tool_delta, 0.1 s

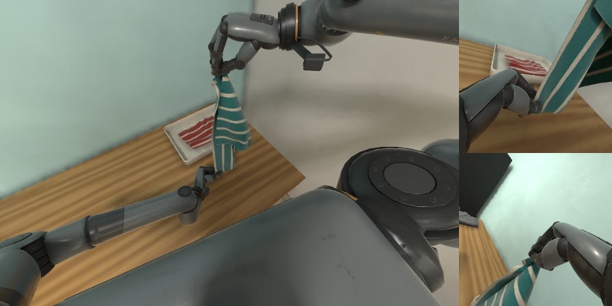R -25 188 338, -56 82 12, -80 -57 18, 0, tips 16 43 122, 24 49 124, 6 49 125, -13 47 121. L -53 621 292, 71 51 48, 56 0 -83, 0, tips 17 -38 124, 24 -52 125, 6 -52 127, -13 -48 121. Base. Head -22 58. Camera 1487, 0 85 53, 100 0 0

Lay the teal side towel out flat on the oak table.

R500501501t507535479i498479489m500486492r500500500 L500499499t507458476i498526487m500517491r500500500 B492500560 E501500
